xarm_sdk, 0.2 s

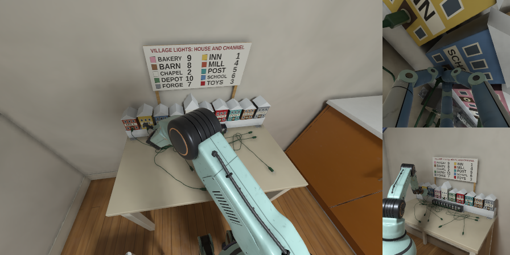R 677 301 907, 88 -3 -48, 21 -88 43, 2, tips 0 -13 146, 0 0 140, -11 8 146. Base. Camera 54 199 1503, 69 -10 -71, -14 -99 0
arm.set_servo_cartesian([677.0, 301.0, 907.2, 138.1, -49.6, 47.8])
arm.set_gripper_position(14)
arm.move_thumb(0.0, -13.2, 145.6)
arm.move_index(0.4, 0.3, 139.6)
arm.move_middle(-11.2, 8.4, 146.0)
base.move(0.0, 0.0, 0.0)

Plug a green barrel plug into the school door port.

arm.set_servo_cartesian([676.1, 301.2, 907.2, 138.0, -49.7, 47.9])
arm.set_gripper_position(63)
arm.move_thumb(0.0, -18.2, 145.6)
arm.move_index(5.4, 2.3, 140.6)
arm.move_middle(-15.2, 10.4, 146.0)
base.move(-0.2, 0.0, 0.0)
